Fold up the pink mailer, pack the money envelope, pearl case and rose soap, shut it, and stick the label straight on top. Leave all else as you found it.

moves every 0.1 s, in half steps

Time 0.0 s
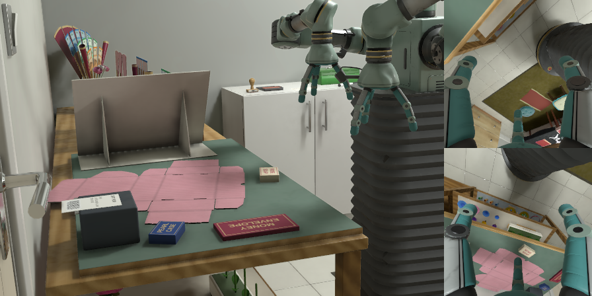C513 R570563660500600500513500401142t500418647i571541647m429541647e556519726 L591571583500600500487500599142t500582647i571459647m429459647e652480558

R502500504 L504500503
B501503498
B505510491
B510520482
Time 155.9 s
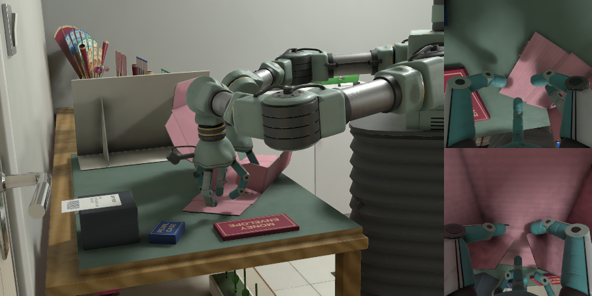C513 R501605582486599491565503424075t500470632i526515633m434538647e551541644 L494603548504599511435494576045t500531633i525485632m472484634e529547481

R502512499 L503530505t500501501i499500500m501500500
R502520499 L506540506t500495497i496502498m507504495
R501526497 L504536507t500501500i505497503m497499500
R501526497 L505520509i505498502
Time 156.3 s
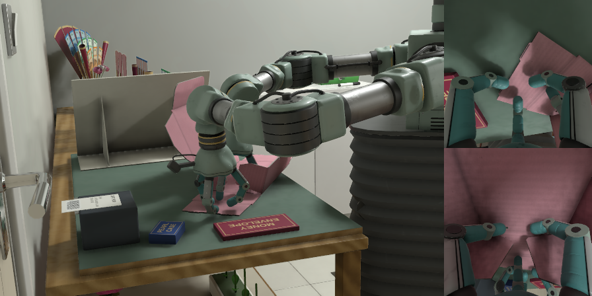C513 R501608582486599491565502424075t500470632i526515633m434538647e551543643 L494609548504599511435494576036t500527631i522487631m478487631e529550482

R501526497 L508508514
R502526499 L508500518
Rm500501500 L507502521
R499524498 L505500518508500498500i500499501
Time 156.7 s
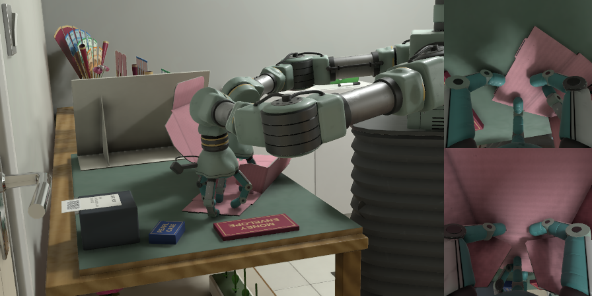C513 R501610582486599490565502424075t500470632i525513630m433537646e551544643 L496610551504599511435494575046t500530633i529484633m474485633e528550483

Rm502502501 L504496511523500492500
Rm503503501 L504492507536500487500i496502500
Rm504503502 L502490504545500482500i493504500
L503488501548502483500
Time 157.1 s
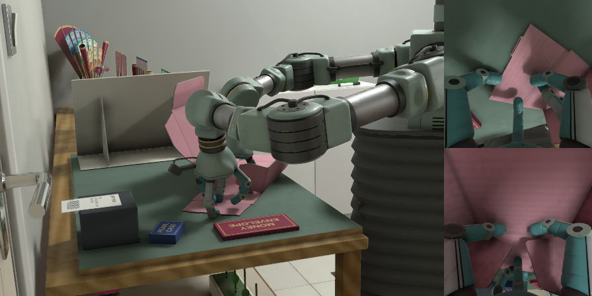C513 R501610581486599490565501424076t500470632i526513629m432540646e551544643 L496608552509596526434486574049t500530633i532481633m474485633e531553480

R500522500 L502486499549502482500i491505499
Rm502496500 L502484499548500483500i490506499
Rm501495500 L502482499548500483500i489507498
Rm500494500 L501480502541500487500i488507497
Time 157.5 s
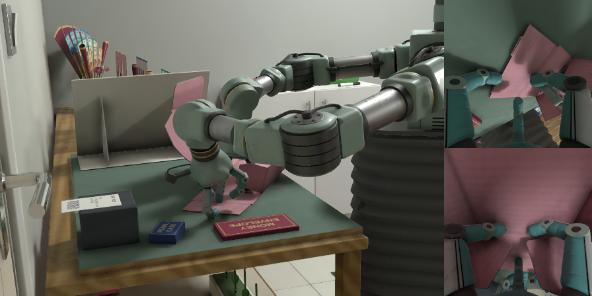C513 R501610581486598490566501424075t500470632i524512629m432540646e551544643 L495605551517586549432474569048t500530633i532482634m474485633e536556474

Rm502492501 L503480505533500489500i487508497
Rm504490502 L504478511521500493500i486508496
Rm506489503 L507476517i485509496
L510474522i485509495
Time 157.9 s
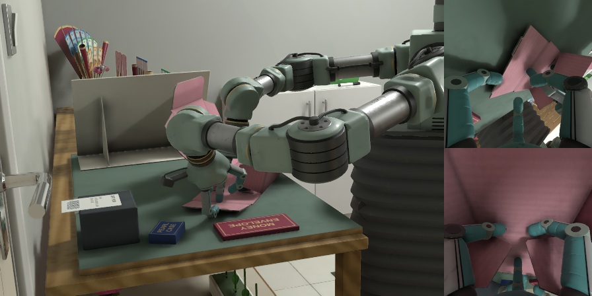C513 R501610581486598489566501425075t500470632i524512629m432539645e551544644 L495602550520578559430469565048t500530633i531482634m474485633e538557472

Rm503499502 L512474530502502499500i484510495
Rm504499503 L516476537498502501500i484510494
Rm506498504 L518478545490502503500i484510495
L520480553489504504500
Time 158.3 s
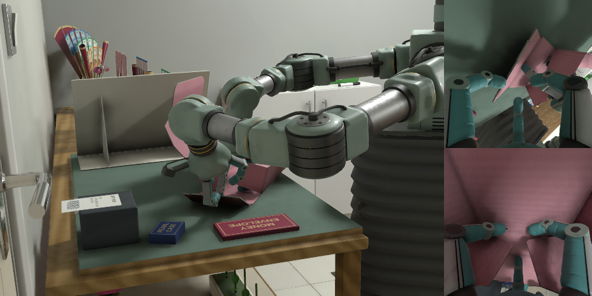C513 R500609581485598487566500425074t500470632i525513631m434540646e551545645 L496597553519580557431469565041t500530633i522487627m474485633e537555472

Rm505496504 L520482553489502501500i491506501
Rm502495503 L516488541494502501500i499502505
Li506498509
Rm493501496 Li510495510
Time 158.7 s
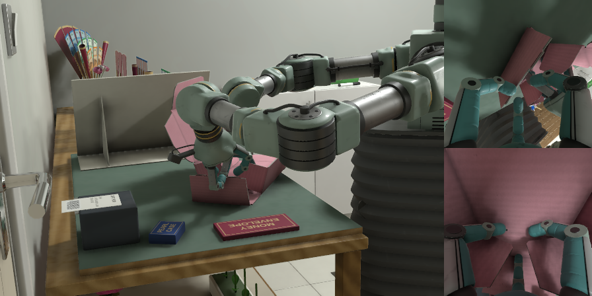C513 R501609582485598487566500425070t500470632i523514630m438537649e551545645 L498594560518583553432471568032t500530633i510494624m474485633e534554476

Rm493500496 Li514493511
Rm493499496 L502504504i517491512
Rm489501495 Li520490512
Rm487502495 L503508505i522489512
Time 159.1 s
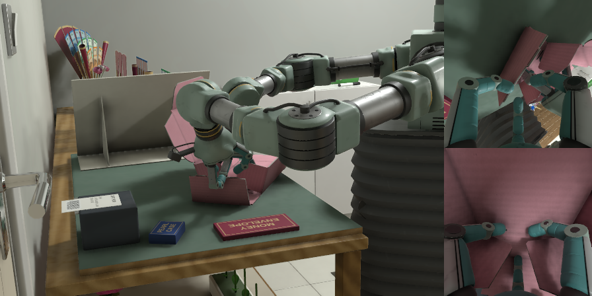C513 R501610582485598489566501425071t500469632i523513629m437537646e551545644 L498593559518583553432471567035t500530633i515491626m474485633e534554476

Rm489501498 Li523488512
L503514505499500498500i524488512
Li524488512
Rm502499503 Li524488512
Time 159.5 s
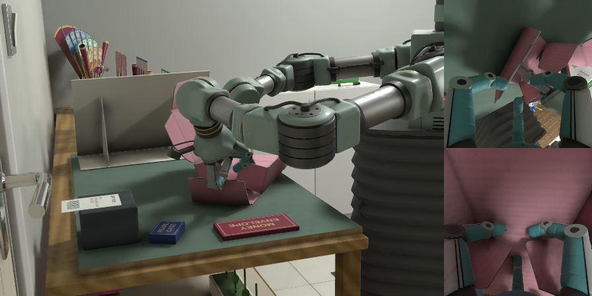C513 R501610582485598489566501425071t500469632i522513629m436537646e551545644 L498592559517583553432472567041t500530633i522487628m474485633e533553476

Rm504499503 Li523489512
Rm505498504 Li522490512
Rm503499503 Li519492511
Rm500500502 Li516493511
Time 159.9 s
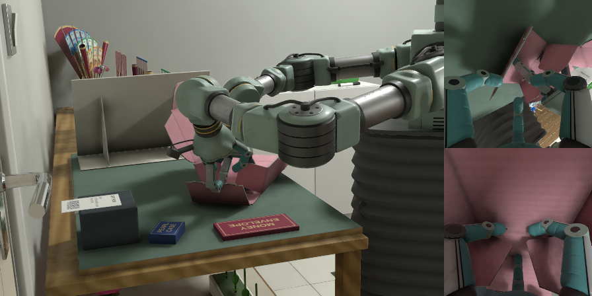C513 R500609581485598488566501425070t500469632i524512630m439536648e551545645 L498592558517584552432472567048t500530633i531481630m474485633e533552476

Rm495502500 Li513496510
Li508499510
Li501503508
Li487511504
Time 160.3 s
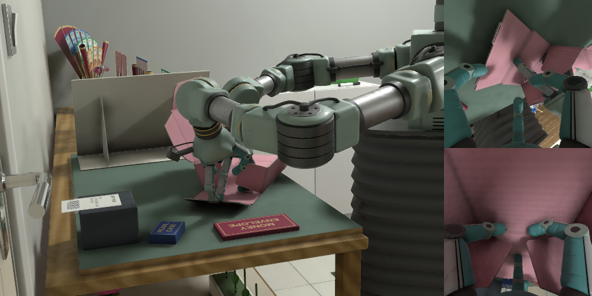C513 R500609581485598488566500425070t500470632i524513630m438537649e551545645 L498594558517585550432474568067t500530633i556467639m474485633e533553476

Rm494502496 Li475517501
Lt500501501i467522497
Rm494501496 L509502516i461525493
Rm490503496 Li457527489
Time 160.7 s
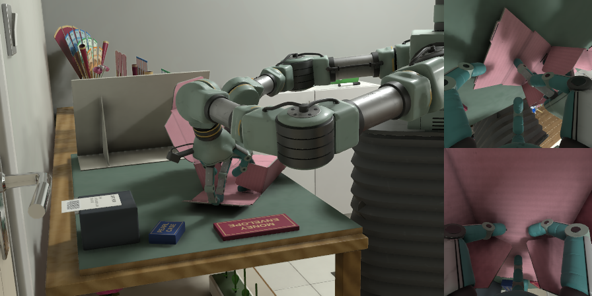C513 R500610581486598489566501425071t500470632i524513629m437537646e551544644 L497594557517585550431474568066t500530634i555468639m474485633e533553476

Rm487504496 Li456528487
Rm490502498 Lt500498498i456528483
Rm499501502 Lt500499499i463524484
Rm501500502 Lt500498499i488508495
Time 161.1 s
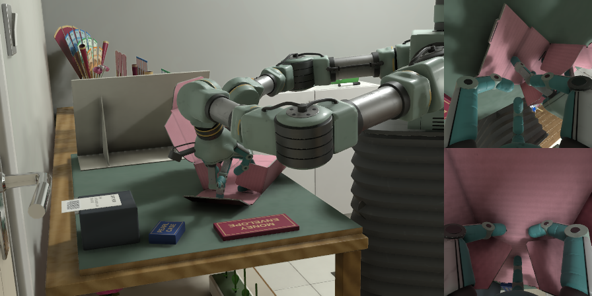C513 R501610582486598489566501425071t500470631i522514629m435537646e551544644 L499595560518584551432473568032t500529633i511496624m474485633e533554477

Rm502500502 Lt500500501i510493507
Rm501500502 L498494488504500500500t500501502i517488511
Rm500500502 L489486472504500500500t500501501i515489508
Rm498501501 L482484455508500498500t500501499
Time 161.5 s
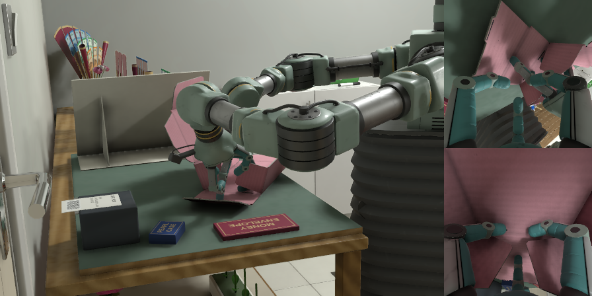C513 R501610582485598488566501425071t500470632i523513629m437537648e551545644 L498594559518583553432472568041t500530634i522488632m474485633e534554476

L477494442511500496500
L479514441515500494500t500500499
L486538453517500493500
L490546469517500493500
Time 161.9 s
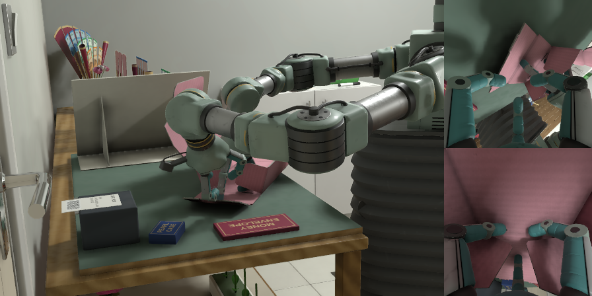C513 R501610582485598488566501425070t500470632i523513629m437537649e551545644 L495595550521578559431469565044t500530633i526485633m474485633e537554471

L496536484511500496500
hold
hold
hold
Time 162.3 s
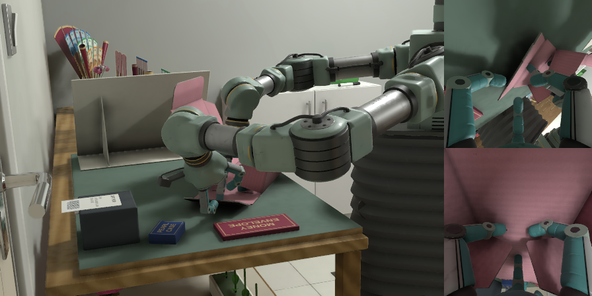C513 R501610582485598488566501425070t500470632i523513629m437537649e551545644 L494600548522574563431467564044t500530633i526485633m474485633e539557470

hold
L501510506495500503500
L505518513489500504500
L508520523485500506500
R502518499 L509514529485500506500
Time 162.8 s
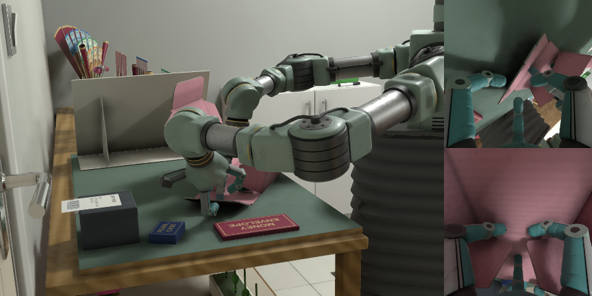C513 R501610582485598488566501425070t500470632i523513629m437537649e551545644 L495602549521578559431468565044t500530633i526485633m474485633e538557471

R503488505 L510510531485500506500
R506456515 L510506531487500505500
R513424532m496502497 L508504523
R521402550m494502496
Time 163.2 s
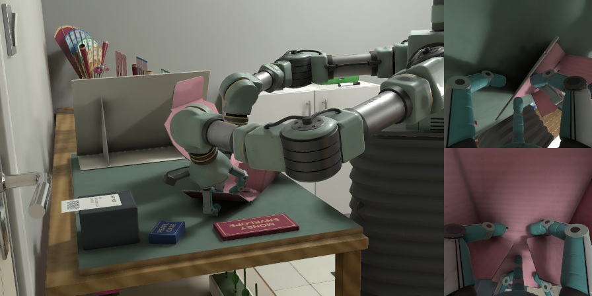C513 R501605583486599490566502425074t500470632i526514633m435538648e551540645 L496604554519582554432472567044t500530633i526485633m473486633e536557474

R524400564500506500500m494502496 L508496507
R522410568499512498500m499500499
R511430558496522497500m502499501
R502454545496532497500
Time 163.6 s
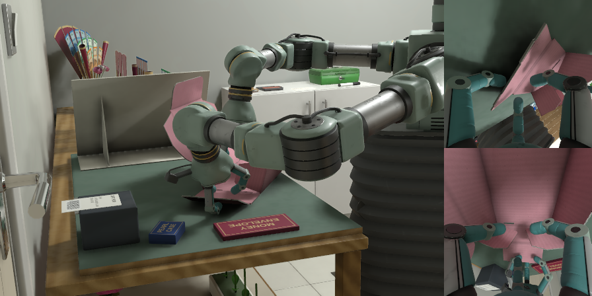C513 R504590594486599491561501421077t500470632i526515633m432539646e554530656 L496604555518583553432472568044t500530633i526485633m474486633e536557474

R494476531495540496500
R490486524495542496500
R489490522494544497500
R490494519494540497500m501500500
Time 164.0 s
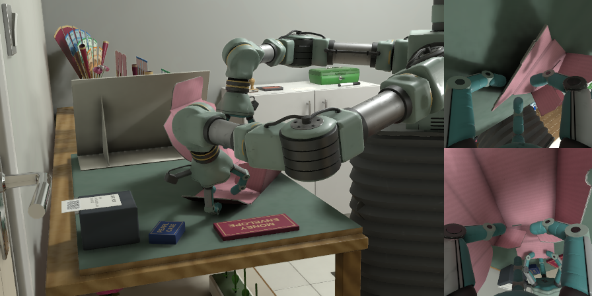C513 R502587598486599491542498409075t500470632i526515633m433538646e555529658 L496604554518583553432472568044t500530633i526485633m474486633e536557474

R494506515496530497500
R499518507
R509522500
R518520495
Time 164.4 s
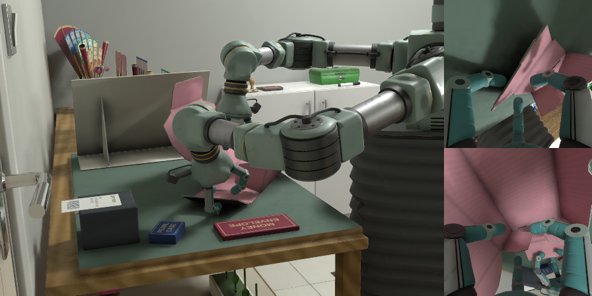C513 R501589600486599491529496404075t500470632i526515633m434538646e555531659 L496604555518583553432472568044t500530633i526485633m474486633e536557474

R525514495
R528512493
R528514493
R527516492
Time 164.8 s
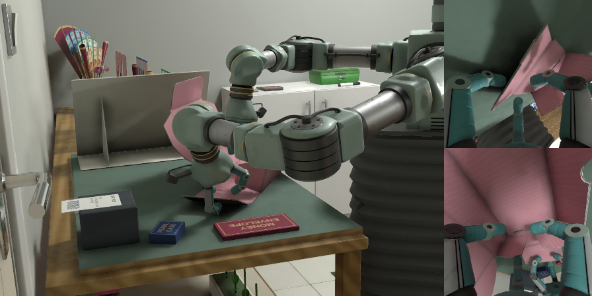C513 R505592598486599492529496404075t500470632i526515633m434538646e555533660 L496604555518583553432472568044t500530633i526485633m474486633e536557474

R519512494
R512502498
R503476501500496500500
R499456503500492500500
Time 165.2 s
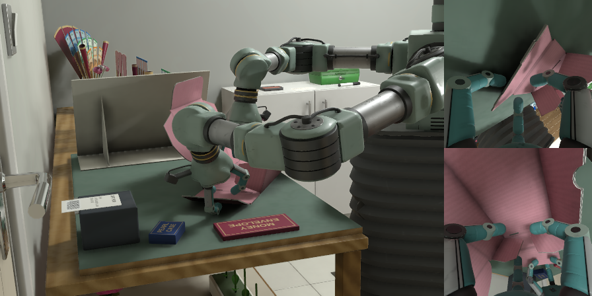C513 R507593598486599492530496405075t500470632i526515633m434538646e555534661 L496604555518583553432472568044t500530633i526485633m474486633e536557474

R501452502501480502500
R509466500504468503500
R512482498505458504500
R514490497507454505500
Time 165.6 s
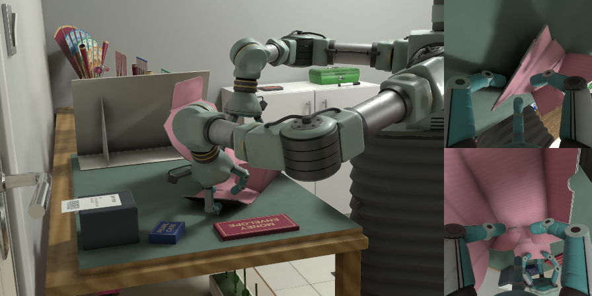C513 R508587597486599491544498410075t500470632i526515633m434538646e555529661 L496604555518583553432472568044t500530633i526485633m474486633e536557474

R512492498507452505500
R512494498507452505500
R514494497506452503500
R515494498506454503500
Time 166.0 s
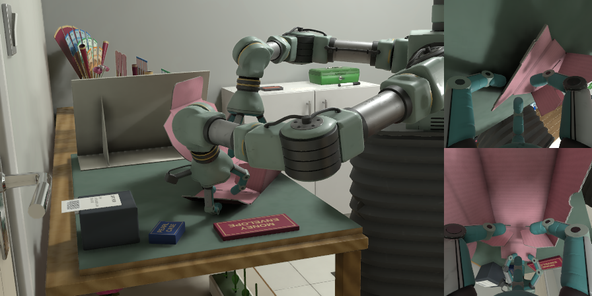C513 R509586597486599491566503425075t500470632i526515633m434538646e556527661 L496604555518583553432472568044t500530633i526485633m474486633e536557474

R515494498507454505500
R514494497506454506500
R514494497505454504500
R514494497505456504500
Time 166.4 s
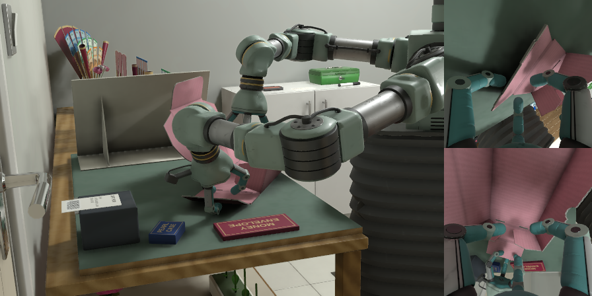C513 R511586596486599491584507446075t500470632i526515633m434538646e556525662 L496604555518583553432472568044t500530633i526485633m474486633e536557474

R511504499504468503500
R506514499
R499520503
R491520505
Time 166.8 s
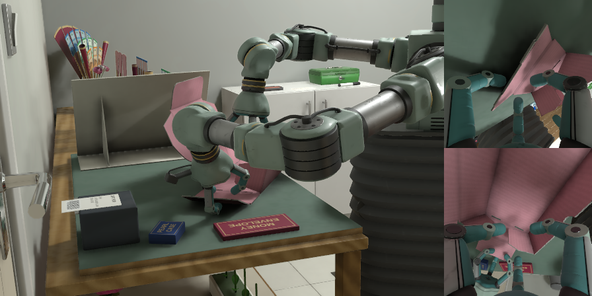C513 R512588596486599491590509458075t500470632i526515633m434538646e556525662 L496604555518583553432472568044t500530633i526485633m474486633e536557474

R486516508
R482514508
R480512509
R482514508
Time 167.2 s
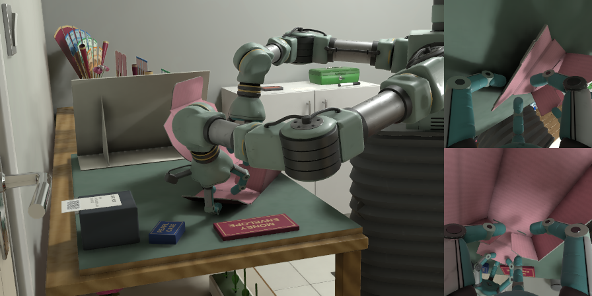C513 R509591597486599491590509458075t500470632i526515633m434538646e556527661 L496604555518583553432472568044t500530633i526485633m474486633e536557474

R488510507
R496502505
R502480504500504500500
R507460505500510500500
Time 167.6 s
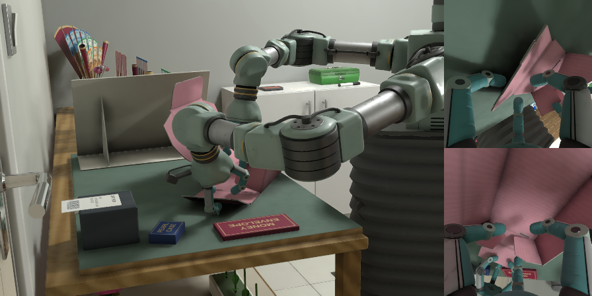C513 R507592598486599491590509458075t500470632i526515633m434538646e556528661 L496604555518583553432472568044t500530633i526485633m474486633e536557474

R509458511497522499500
R509472520496532497500
R507490528494538497500
R506502531494542497500
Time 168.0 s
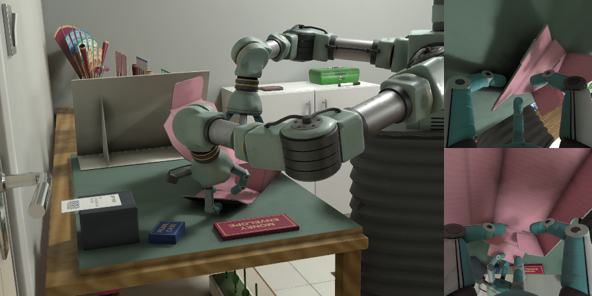C513 R508587600486599491583507444075t500470632i526515633m434538646e557525663 L496604554518583553432472568044t500530633i526485633m474486633e536557474

R507514537494542497500
R512526546495540496500
R518546561496530497500
R522560570497518499500
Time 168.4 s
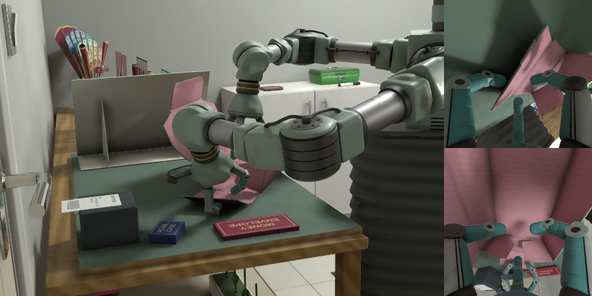C513 R509590607486599491568503427075t500470632i526515633m434538646e559529669 L496604555518583553432472568044t500530633i526485633m474486633e536557474

R519552556497508499500
R513530532
hold
hold
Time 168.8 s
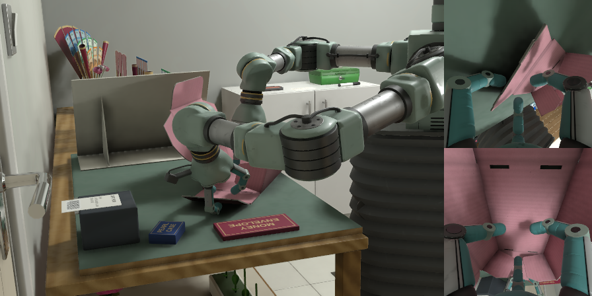C513 R512597614486599491566502425075t500470632i526515633m434538646e562534676 L496604555518583553432472568044t500530633i526485633m474486633e536557474

hold
hold
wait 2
L505496504
R503496501
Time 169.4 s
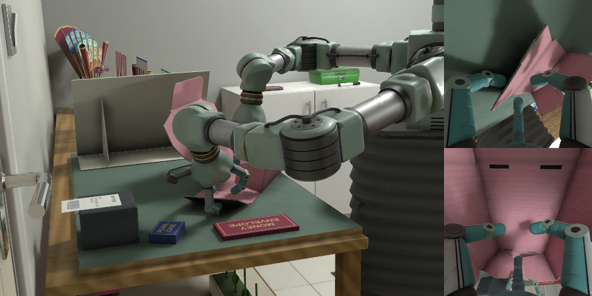C513 R512597614486599491566502425075t500470632i526515633m434538646e562534676 L496604555518583553432472568044t500530633i526485633m474486633e536557474

hold
hold
hold
R511526528
R518552549
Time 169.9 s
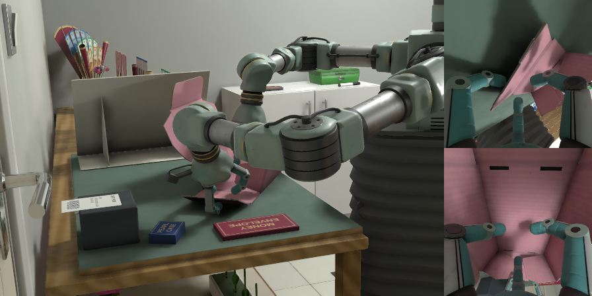C513 R512599616486599491566502425075t500470632i526515633m434538646e562534676 L497604555518583553432472568044t500530633i526485633m474486633e536557474

R520566553
R514556533
R508546514
R505540504 L503498501
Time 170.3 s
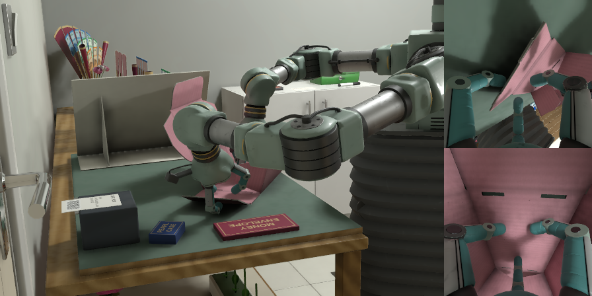C513 R514609621486599491566502425075t500470632i526514632m434538646e565541681 L497604555518583553432472568044t500530633i526485633m474486633e536557474

R504528503 L507498512497500499500
L512498530496500500500
R501518502m501500501 L515498544494500501500
Rm502500502 L516494546493500504500
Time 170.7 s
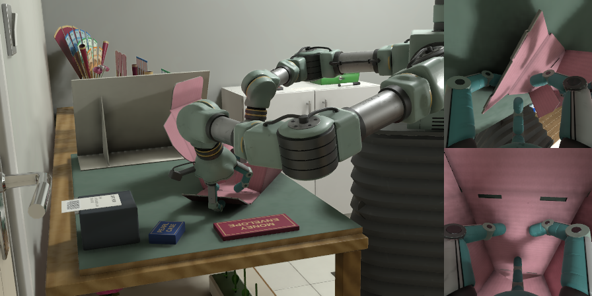C513 R515610621486599490566502425075t500470632i524514629m432538646e566542682 L498604559518584551432473568044t500530633i526485633m474485633e535558476

Rm504500502 L514474542493500504500
Rm505500503 L513452536490500503500
Rm507499502 L512436534
Rm508499502 L514434538
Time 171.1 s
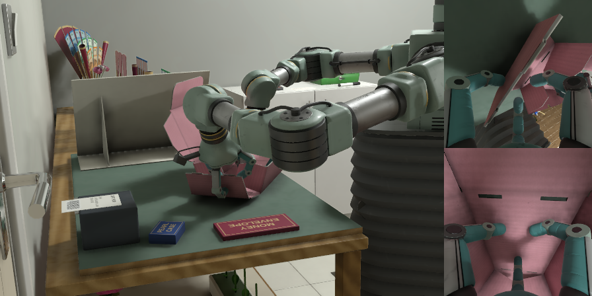C513 R514610621486598489566501425075t500470632i525514630m433539647e566542682 L500597565517586547432475569045t500530633i527484633m474485633e531555480

R501516502504500500500 L516436541499500503500
L517438548502500504500i499501499
L519440551501500506500i498502499
L520444553502500508500
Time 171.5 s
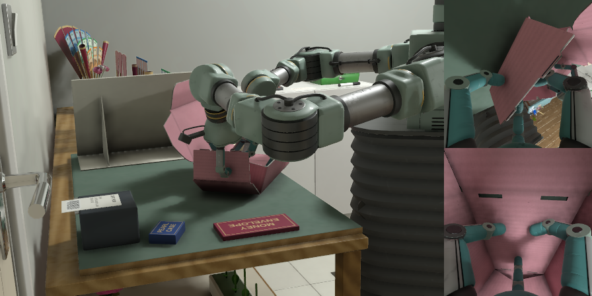C513 R514609621486598490566501424075t500470632i525514630m434539647e566542682 L503587572515587548433473569046t500530633i528484633m474485633e528551484

L521452555502500508500
L522462556504500507500i497502499
L521468559503500505500
L522474561503500505500i497502499
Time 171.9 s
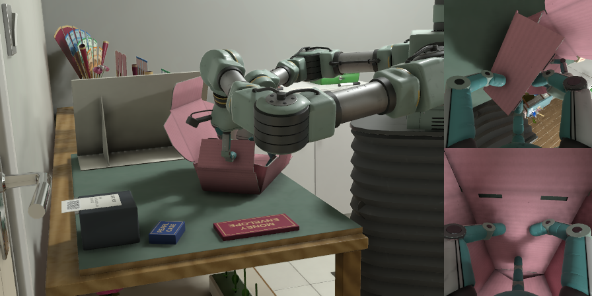C513 R514609621486598490566501424075t500470632i525514630m433539647e566542682 L506581582511586549434469569044t500530633i526485633m474485633e525549489

L522480561503500505500
L522488561501500506500i498501499
L524498560
L520506557501496502500
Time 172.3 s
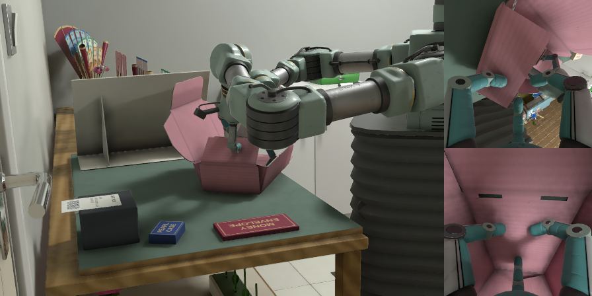C513 R514609621486598490566501424075t500470632i525514630m433539647e566542682 L510580591509586550435467569043t500530633i525486632m474485633e522549497

L507508542501474490500
L496506525501450477500e496526523
L483502511500430466500i500500501e501528513
L481500506498422463500i501499501e501526513
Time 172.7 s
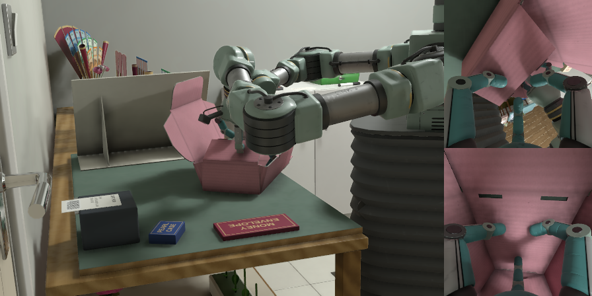C513 R514609621486598490566501424075t500470632i525514630m433539647e566542682 L509581596506585552416477548043t500530633i525486632m474485633e521552501

L479500500498420460500
L479502495497420458500
L479504491499420457500i501500501
L479504491499420457500i502500501
